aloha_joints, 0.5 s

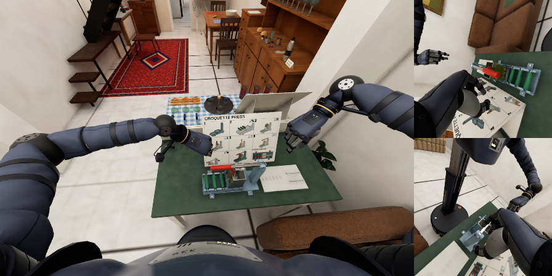R joints 88 71 -91 97 128 -92 -86, 402 -327 1111, -13 -2 -99, -40 92 4, 31, tips 15 15 124, 15 79 126, 6 43 74, -10 40 66, -21 39 59. L joints 70 39 -88 111 87 -44 -62, 452 4 1018, 39 -20 -90, 46 89 0, 5, tips 16 -31 122, 17 -60 123, 6 -44 72, -10 -40 65, -21 -39 58. Torso joints 821. Base. Head -1 52. Camera 126 -1 1526, 62 -1 -78, -2 -100 0
[1.222, 0.681, -1.535, 1.929, 1.525, -0.760, -1.075, 0.06, 0.016, -0.031, 0.122, 0.017, -0.060, 0.123, 0.006, -0.044, 0.072, -0.010, -0.040, 0.065, -0.021, -0.039, 0.058, 1.529, 1.246, -1.586, 1.698, 2.237, -1.602, -1.500, 0.32, 0.015, 0.015, 0.124, 0.015, 0.079, 0.126, 0.006, 0.043, 0.074, -0.010, 0.040, 0.066, -0.021, 0.039, 0.059, 0.821, 0.000, 0.000, 0.000, -0.018, 0.900]

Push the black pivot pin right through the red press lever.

[1.000, 0.789, -1.461, 1.975, 0.758, -0.684, -0.339, 0.20, 0.015, -0.023, 0.124, 0.015, -0.071, 0.126, 0.006, -0.043, 0.074, -0.010, -0.040, 0.066, -0.021, -0.039, 0.060, 1.530, 1.246, -1.586, 1.699, 2.236, -1.602, -1.499, 0.33, 0.015, 0.015, 0.124, 0.015, 0.079, 0.126, 0.006, 0.043, 0.073, -0.010, 0.040, 0.066, -0.022, 0.039, 0.059, 0.821, 0.000, 0.000, 0.000, -0.018, 0.900]
